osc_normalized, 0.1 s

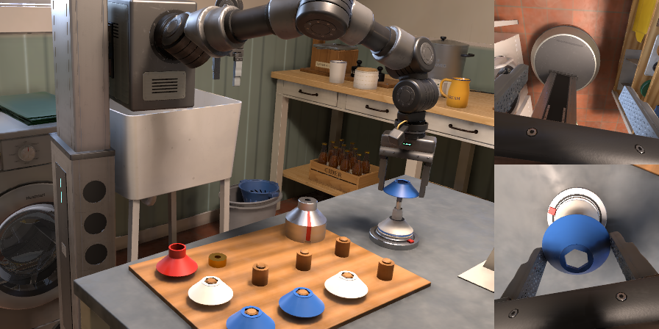R 394 -671 126, 0 0 -100, -60 80 0, 77. L 316 -17 263, 0 0 -100, 0 -100 0, 110. Base. Camera -537 -1473 536, 52 80 -30, 85 -53 6

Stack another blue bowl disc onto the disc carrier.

[-0.002, -0.004, -0.077, 0.000, 0.000, 0.000, -0.29, 0.000, 0.000, 0.000, 0.000, 0.000, 0.000, -1.00, 0.000, 0.000, 0.000]
